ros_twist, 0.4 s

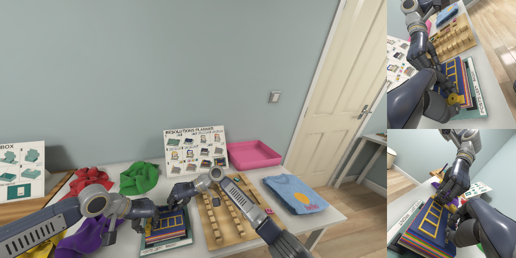R 493 -14 83, 1 44 -90, 0 90 44, 0, tips 16 40 123, 16 59 125, 6 44 74, -10 40 66, -22 39 59. L 439 87 87, 0 1 -100, -31 95 1, 18, tips 16 -30 124, 24 -63 125, 6 -64 125, -10 -41 57, -21 -41 51. Base. Head -12 24. Camera 120 -20 617, 89 -19 -41, -21 -98 0

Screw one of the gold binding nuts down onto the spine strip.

right_twist: {linear: {x: 0.000, y: 0.000, z: 0.000}, angular: {x: 0.00, y: 0.00, z: 0.00}}
right_gripper: {position: 0.024}
right_thumb: {thumb_x: 0.000, thumb_y: 0.000, thumb_z: 0.000}
right_index: {index_x: 0.000, index_y: 0.000, index_z: 0.000}
right_middle: {middle_x: 0.000, middle_y: 0.000, middle_z: 0.000}
right_ring: {ring_x: 0.000, ring_y: 0.000, ring_z: 0.000}
right_little: {little_x: 0.000, little_y: 0.000, little_z: 0.000}
left_twist: {linear: {x: 0.001, y: -0.001, z: 0.000}, angular: {x: -0.02, y: 0.01, z: -1.84}}
left_gripper: {position: 0.003}
left_thumb: {thumb_x: 0.000, thumb_y: 0.000, thumb_z: 0.000}
left_index: {index_x: 0.000, index_y: 0.000, index_z: 0.000}
left_middle: {middle_x: 0.000, middle_y: 0.000, middle_z: 0.000}
left_ring: {ring_x: -0.001, ring_y: -0.006, ring_z: -0.003}
left_little: {little_x: -0.001, little_y: -0.002, little_z: -0.002}
cmd_vel: {linear: {x: 0.000, y: 0.000}, angular: {z: 0.000}}
head: {pan: 0.00, tilt: 0.00}
